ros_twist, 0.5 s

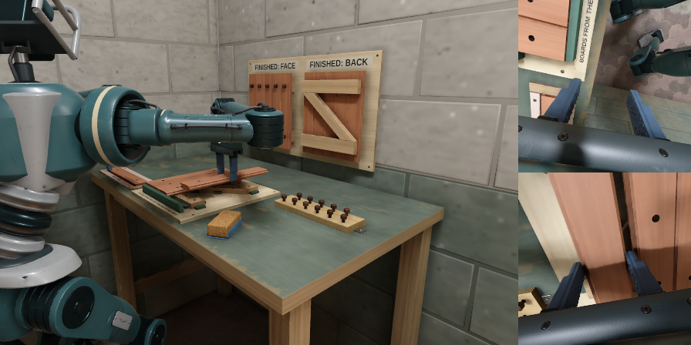R 360 -363 73, 0 0 -100, 61 79 0, 55. L 279 -47 115, 1 0 -100, -80 61 0, 61. Base. Camera -649 -681 361, 95 20 -26, 21 -98 -1

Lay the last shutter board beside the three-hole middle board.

right_twist: {linear: {x: -0.053, y: 0.040, z: -0.034}, angular: {x: 0.00, y: 0.00, z: -0.02}}
right_gripper: {position: 0.046}
left_twist: {linear: {x: 0.000, y: 0.000, z: 0.000}, angular: {x: 0.00, y: 0.00, z: 0.00}}
left_gripper: {position: 0.061}
cmd_vel: {linear: {x: 0.000, y: 0.000}, angular: {z: 0.000}}
